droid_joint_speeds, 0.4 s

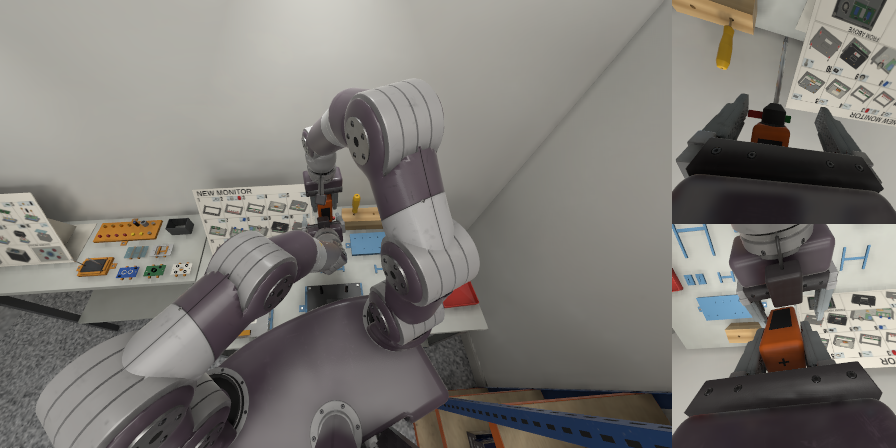R joints -2 6 28 100 0 46 16, 414 -179 364, 0 0 -100, 24 97 0, 46. L joints -60 13 70 70 -114 42 150, 419 -168 284, 82 -21 -53, 25 97 0, 94. Torso joints 881. Base. Camera 6 -31 924, 50 -23 -84, -41 -91 0

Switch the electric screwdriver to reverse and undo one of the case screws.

[0.01, 0.01, 0.00, -0.01, 0.00, 0.01, 0.01, 0.62, 0.08, -0.10, 0.08, 0.07, -0.14, -0.01, 0.08, 0.00, 0.000, 0.000, 0.000, 0.000]
